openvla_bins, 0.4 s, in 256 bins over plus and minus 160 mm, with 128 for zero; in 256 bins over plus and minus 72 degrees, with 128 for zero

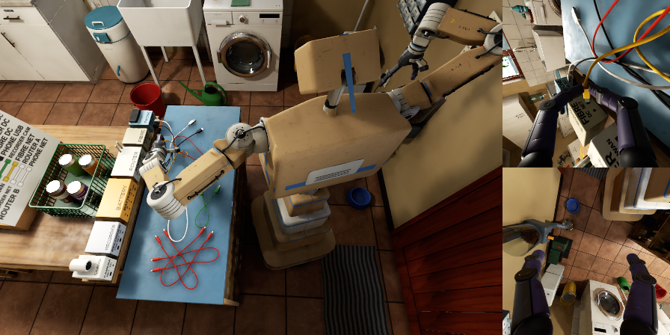R 619 -368 1101, 3 48 88, -97 23 -9, 126, tips 0 -74 146, 0 74 147. L -409 -120 1209, -16 -45 88, 10 88 46, 5, tips 0 11 145, 0 -10 146. Base. Camera 1077, -3 -48 -88

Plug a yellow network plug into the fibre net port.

128 128 128 128 128 128 255 128 128 128 128 128 128 108 119 152 162 129 124 0 128 128 128 128 128 128 128 128 128
